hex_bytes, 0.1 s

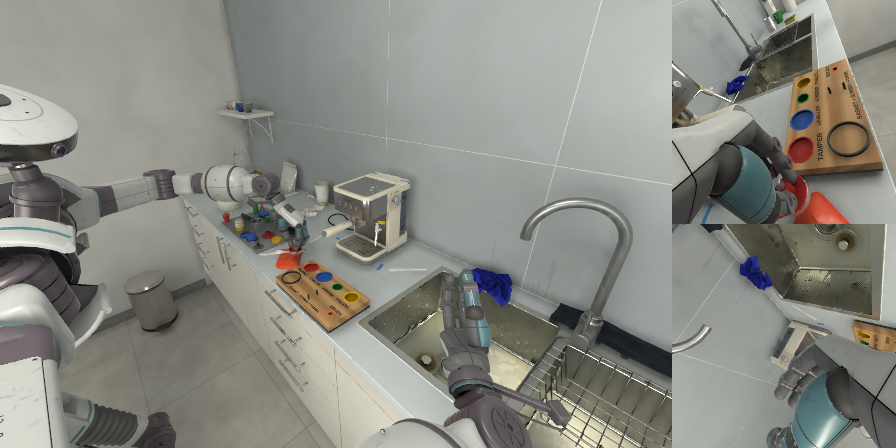R 219 372 466, 10 -70 70, 3 71 70, 36, tips 21 30 153, 34 86 155, 9 86 155. L -195 595 1024, -3 100 0, -90 -3 43, 7, tips 22 -44 153, 34 -73 154, 8 -71 154. Base. Camera 696, -2 45 89, 100 5 0

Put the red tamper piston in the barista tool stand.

800800800800800800B2980080080080080080080080080083D6E88248008048C6FFF800800800800800800800800800800800800
